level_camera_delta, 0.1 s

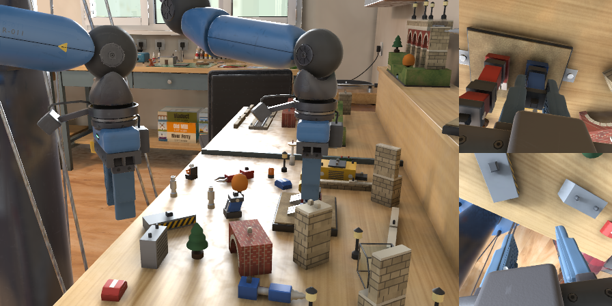R -166 268 631, 0 100 0, 44 0 -90, 50. L 136 275 708, 0 100 0, -21 0 -98, 25. Base. Camera 1138, 0 29 96, 100 0 0

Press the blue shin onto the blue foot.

R500500500500500500500 L500498500500500500513 B500500500
